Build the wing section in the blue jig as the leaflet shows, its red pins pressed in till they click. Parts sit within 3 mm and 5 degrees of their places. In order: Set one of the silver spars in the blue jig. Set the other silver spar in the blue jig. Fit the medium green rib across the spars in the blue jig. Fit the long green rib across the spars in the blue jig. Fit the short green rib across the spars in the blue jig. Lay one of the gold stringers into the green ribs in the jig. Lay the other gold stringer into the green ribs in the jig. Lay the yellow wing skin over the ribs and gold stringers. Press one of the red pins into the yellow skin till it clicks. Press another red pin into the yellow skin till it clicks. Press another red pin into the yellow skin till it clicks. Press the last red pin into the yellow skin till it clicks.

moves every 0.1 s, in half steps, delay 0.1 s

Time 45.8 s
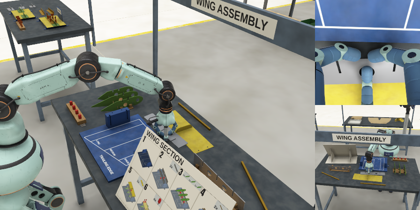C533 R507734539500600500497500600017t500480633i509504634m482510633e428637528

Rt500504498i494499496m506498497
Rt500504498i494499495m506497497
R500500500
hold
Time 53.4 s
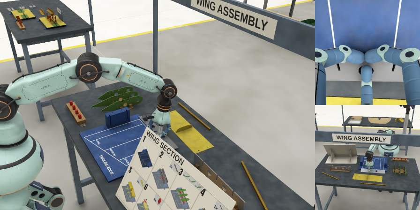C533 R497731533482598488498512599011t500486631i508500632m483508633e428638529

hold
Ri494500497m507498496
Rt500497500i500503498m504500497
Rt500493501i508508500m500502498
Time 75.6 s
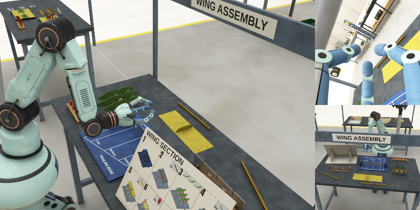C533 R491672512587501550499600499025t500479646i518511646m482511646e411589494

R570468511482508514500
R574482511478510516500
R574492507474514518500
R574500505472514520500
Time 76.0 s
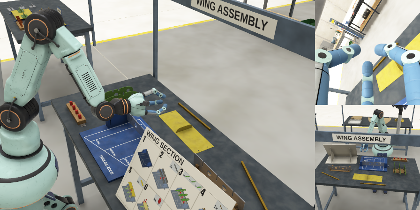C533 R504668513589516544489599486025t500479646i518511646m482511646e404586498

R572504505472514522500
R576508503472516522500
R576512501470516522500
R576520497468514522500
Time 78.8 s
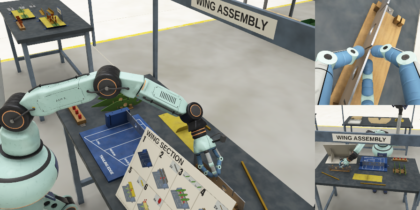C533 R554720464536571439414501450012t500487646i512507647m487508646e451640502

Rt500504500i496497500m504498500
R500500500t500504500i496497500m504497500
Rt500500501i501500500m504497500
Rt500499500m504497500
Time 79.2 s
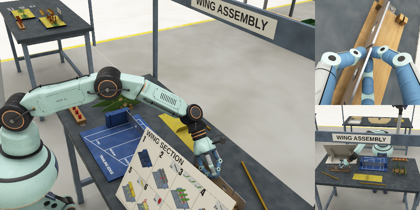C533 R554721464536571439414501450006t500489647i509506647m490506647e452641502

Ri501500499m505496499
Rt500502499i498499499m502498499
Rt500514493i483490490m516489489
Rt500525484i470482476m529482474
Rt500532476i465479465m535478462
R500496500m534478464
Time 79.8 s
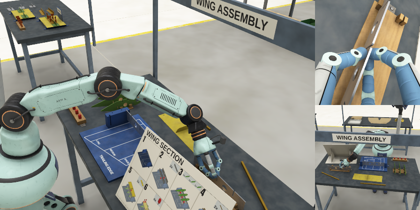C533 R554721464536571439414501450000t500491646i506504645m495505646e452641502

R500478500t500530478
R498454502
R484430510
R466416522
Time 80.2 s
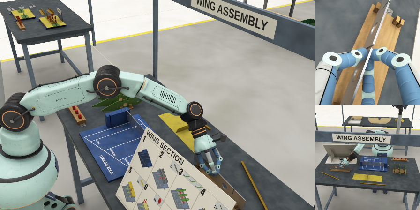C533 R553717464536571439414501450000t500492645i505505645m495505645e451638502

R441422539498502498500
R417438553
R403458563498502500500m533479464
R397472565
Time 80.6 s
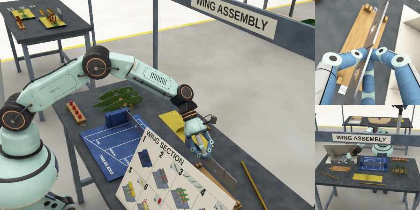C533 R542701472537570439413502450000t500492645i505505645m496505645e440619506

R397482565498502500500
R395488565
R393492568498502500500
R393496568
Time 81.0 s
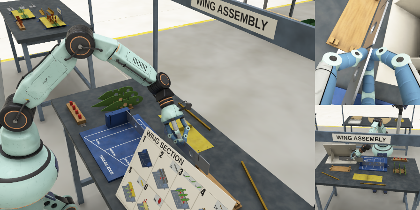C533 R519696486537569438413502450000t500492645i505505645m496505645e426603513

R395500567498502500500
R395502567
R395504565498504500500
R395506565
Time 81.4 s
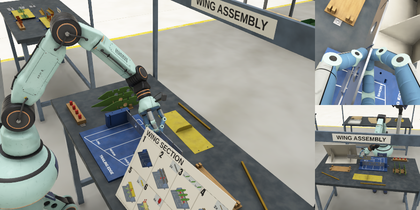C533 R494696503538567436413502451000t500492645i505505645m496505645e410592519

R395510567
R395510567498502500500
R399510565
R405512561
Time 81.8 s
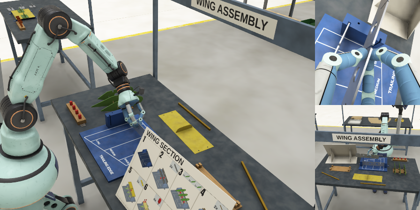C533 R474697515538566435413503452000t500492645i505505645m496505645e403590523

R427510547
R450508533
R474506518
R492502506
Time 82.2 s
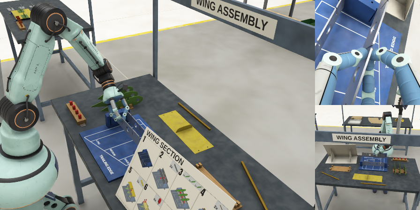C533 R457699526537566435412502452000t500492645i505505645m496505645e398589527

hold
hold
R500508502500500498500
R500516502
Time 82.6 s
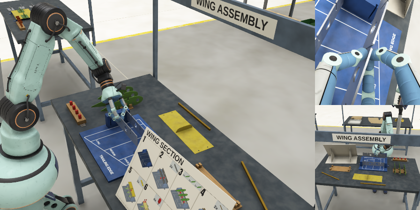C533 R456699526537567435412502452000t500492645i505505645m496505645e398589528

R500518502
R500518500
R500514502
R500510504502500500500
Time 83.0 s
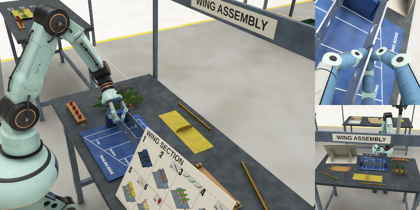C533 R456703527537566435412503452000t500492645i505505645m496505645e400591530

R500510502506500502500
R500512498508500504500
R500514498
R500516498
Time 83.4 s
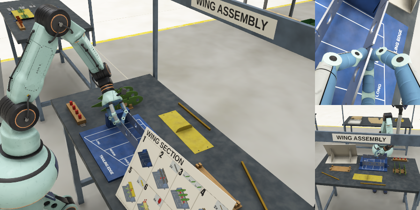C533 R456706527536569438412503452000t500492645i505505645m496505645e401591530

R500522500
R500528500
R500532500
R500532500
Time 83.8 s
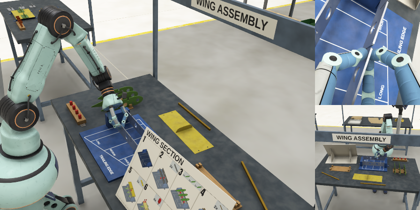C533 R456711527536569438412503452000t500492645i505505645m496505645e403593532

R500528500
R500522500
R500512500
hold
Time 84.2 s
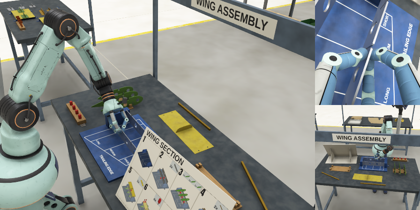C533 R456717527536569438412503452000t500492645i505505645m496505645e406597535

hold
Rt500516491i481488486m519488485
R502498500t500501500i499500500m501500500
Rt500498500i502501500m498501500
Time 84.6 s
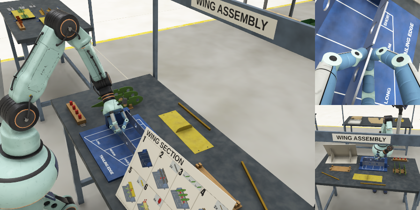C533 R456717527536569438412503452000t500492646i506505645m495505646e406597536

R500496500t500496500i503502500m497501500
R500484500t500490500i509504500m490504500
R500466500t500488500i509504501m490504500
R500448500t500492500i509503501m489504500
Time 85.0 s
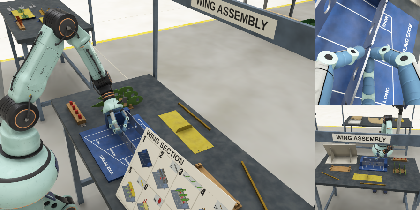C533 R457715527536569438412503452013t500484646i511508645m489509646e405596535

R500436500t500497500m495501500
R500444500
R500460500
R500480500
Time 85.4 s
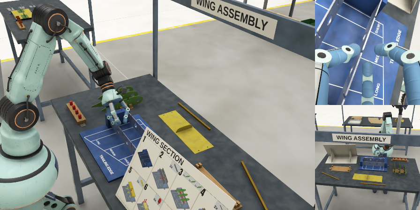C533 R456702527536570438412503452026t500479646i518511646m482511646e398589527

hold
hold
hold
B497502500
B490508500
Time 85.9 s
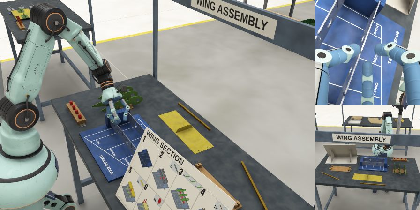C533 R456701527536569438412503452026t500479646i518511646m482511646e397588527

B480515500
R494496502 B470522500
B462528500
R496498500 B458531500
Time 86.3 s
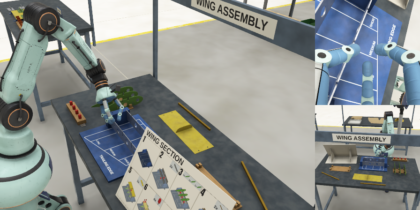C533 R447701528536569438412503452026t500479646i518511646m482510646e388588528

B459531500
B462529500
B467524500
B476518500
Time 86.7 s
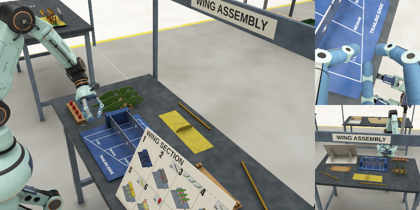C533 R422701531536569438412503452026t500479646i518511646m482510646e361588531

B486511500
hold
hold
hold
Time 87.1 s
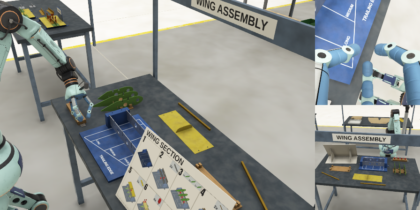C533 R415701532537569438412503452026t500479646i518511646m482510646e357588532

hold
hold
hold
hold
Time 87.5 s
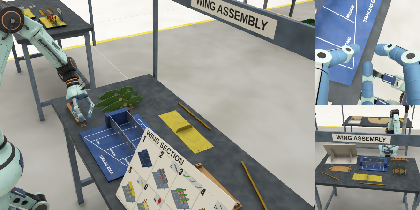C533 R416701532536569438412503452026t500479646i518511646m482510646e357588532

R508504520500494500500
R517506542500486500500
R523508558500466500500
R527510570500444502500
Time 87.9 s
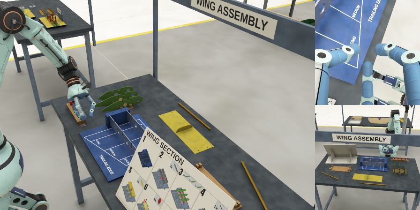C533 R419702538541569441416503445026t500479646i518511646m482510646e358590534

R527512574498432502500
R529512574500428500500
R529512572500430502500
R527510566500432502500
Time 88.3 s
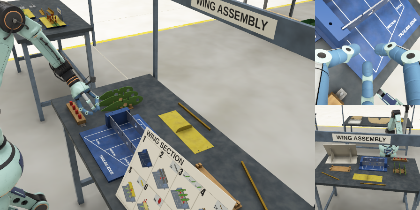C533 R425704554564569467452502412026t500479646i518511646m482510646e356589535

R527510562502436500500
R525508558502442502500
R523508554500448502500
R521506548500452500500
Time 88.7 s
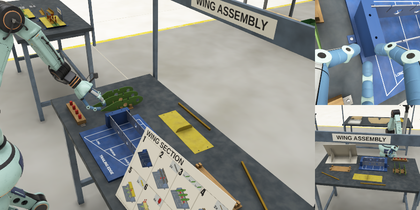C533 R431706567571570494491501400026t500479646i518511646m482510646e357589534

R519506542500456500500
R517506540502460502500
R517506536502464502500
R516504534500468500500
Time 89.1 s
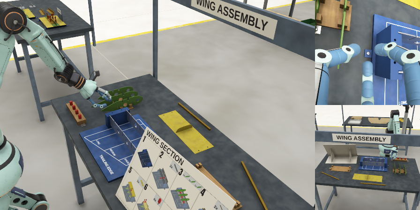C533 R435707577569570517523500403026t500479646i518511646m482510646e359590533

R514504532500470500500
R514504534500472500500
R514504534500480500500
R512504532502488500500
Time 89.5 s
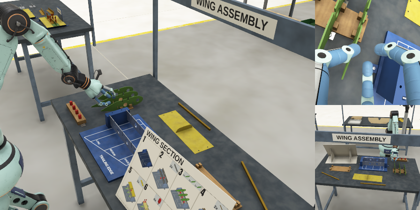C533 R438708585563571531545500410026t500479646i518511646m482510646e363591533

R508502522502494500500
hold
hold
hold
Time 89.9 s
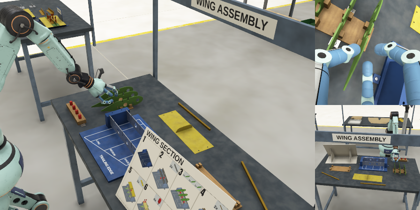C533 R440709590561570535549500413026t500479646i518511646m482510646e365593534

R500514498t500504500i496498500m503498500
R500532498
R500546500t500504500i496498500m504498500
R500552500500498500500t500504500i496497500m504498500
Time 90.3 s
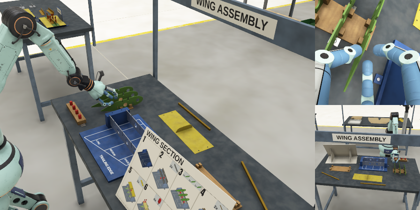C533 R440714589561570535549500413020t500482646i515509646m484509646e366595536

R498546500t500504500i496497500m504498500
R498532502t500504500i496497500m504498500
R498516502t500504500i496498500m504498500
R500506500t500504500i495498500m504498500
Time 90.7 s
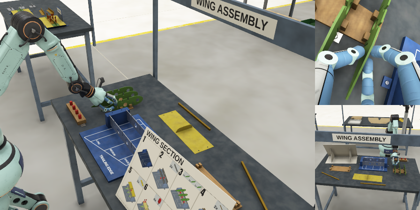C533 R440722590561570536550500414010t500487646i511506647m489507646e372600540

Rt500504500i499500500m504497500
Rt500501500m504497500
Rt500499500m505497500
Rt500501499i499499499m503497499
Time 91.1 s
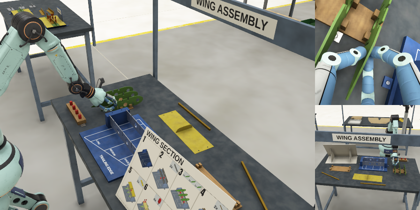C533 R440723589561570536550500414005t500489647i510506647m492506648e372601541

Rt500513493i484490490m515490489
Rt500525484i471482476m528482474
Rt500532477i465479465m535478462
Rt500530478
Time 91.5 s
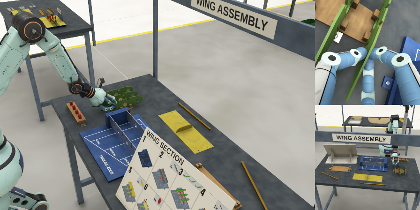C533 R440723590561570536550500414000t500491646i506504645m495504646e372601541

R498496500m533479464
R500476500
R500450498
R504422482
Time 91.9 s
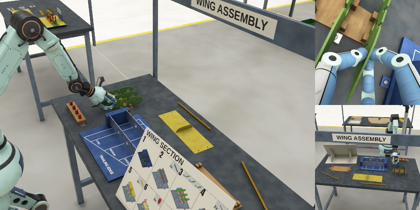C533 R440717589561570536550500414000t500492645i505504645m495505645e369597538

R507406462500502500500
R513416440
R515444424500500498500
R515466422
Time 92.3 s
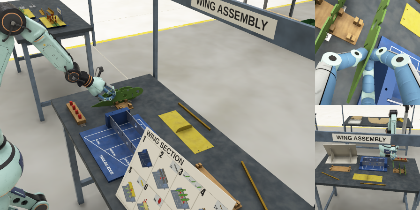C533 R441702579562570535550500413000t500492645i505504645m496504645e361589528

R515480426500502498500
R515490430
R515494428502502498500
R515496424
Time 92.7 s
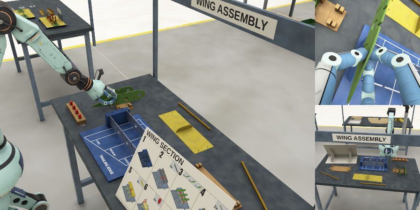C533 R445698563563569535549500413000t500492645i505504645m496504645e357585520

R517498416500500498500
R519502402500500498500
R520506390500502498500
R524512384500502496500
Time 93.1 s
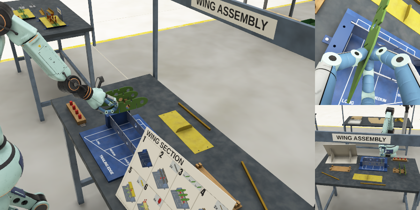C533 R449697543564568535548500413000t500492645i505504645m496504645e358584514

R522514388
R519512410
R511510442
R506506472
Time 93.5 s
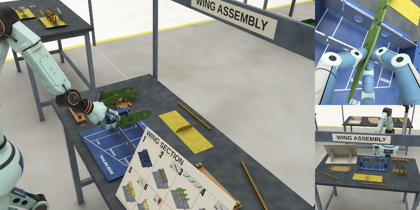C533 R453700521565567535548499412000t500492645i505504645m496504645e363586507

R502502492
hold
R500498500
R500500500
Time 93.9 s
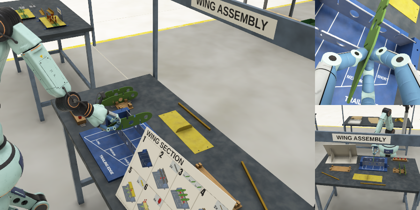C533 R453701519565567535548499412000t500492645i505504645m496504645e365586506

R500508498504500498500
R500518496506500498500
R500522496
R500522500
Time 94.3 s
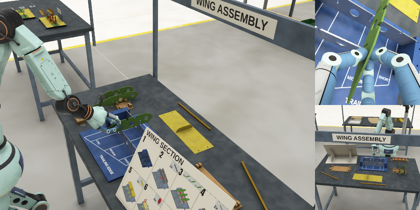C533 R453703518566566536548501412000t500492645i505504645m496504645e367587505

R500524502
R500526500
R500524500
R500520500
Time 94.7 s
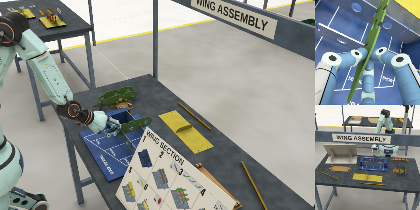C533 R453709518566566537548501412000t500492645i505504645m496504645e372590505

R500520500
R500520500
R500522500
R500524500
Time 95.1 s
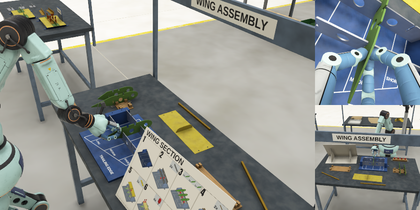C533 R453713518566566537548501412000t500492645i505504645m496505645e376593504

R500524498
R500518500
R500510500
hold
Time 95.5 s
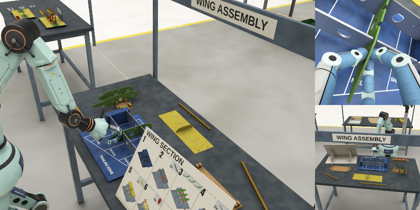C533 R453718518566566537548501412000t500492645i505504645m496504645e380596504

hold
R500498500500500502500t500523485i473484476m527483475
R500496500t500508496i490494494m510493494
Rt500499500i501500500m499500500
R498494500t500497500i503501500m498501500
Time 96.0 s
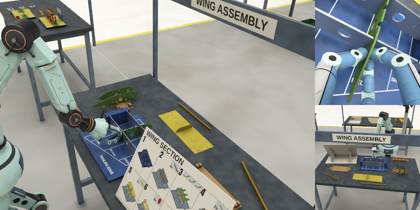C533 R453718518565567537548501412000t500491645i505505645m495505646e380596504

R500474500t500496499i504502499m496502499
R500452502t500489500i509504501m490505500
R494438518t500488500i509504501m490504500
R489438544t500494501m492503501
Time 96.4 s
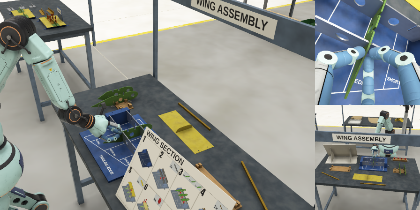C533 R453710519565566537548501412015t500482646i512508645m488508646e372590505

R479454580498498500500i504502501
R472474608498498502500
R470488618m499500500
R472498612498500502500i501500500
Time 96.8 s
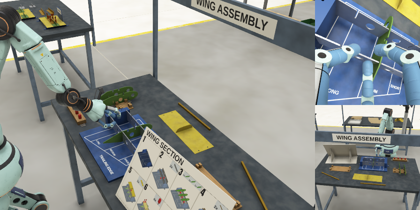C533 R449702534565567536548501412024t500479646i517510647m483510646e363586511

R475504600498498502500
R477506594500498502500
R477508588
R477510586500500502500
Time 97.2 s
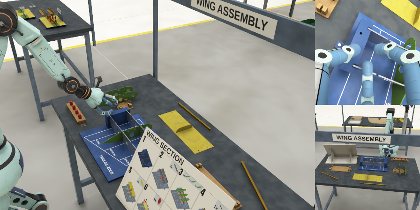C533 R443702560563569536549500413025t500479646i518510647m482510646e360586521

R479510584
R479512582500498502500
R479512584498498502500
R479512584
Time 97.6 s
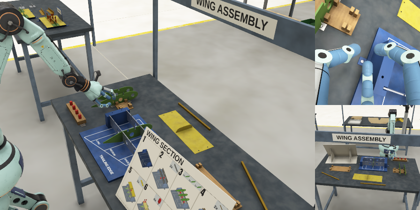C533 R439705577562570536549501413025t500479646i518510647m482510646e361588527

R479512588
R479514584500500502500
R481512570
R487508552
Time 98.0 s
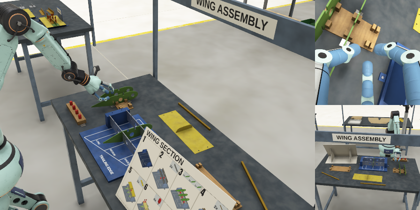C533 R433708597561571535550500413025t500479646i518510647m482510646e362593538

R492504526
R498502508
R500500500
hold
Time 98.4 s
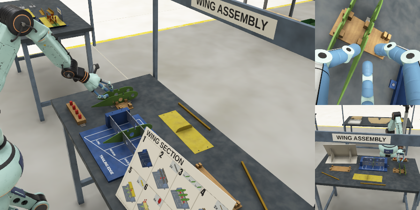C533 R432709603561571535550501413025t500479646i518510647m482510646e362594540

hold
hold
R502514498t500505500i496498500m504498500
R502530498
R500546500t500505500i496498500m504498500
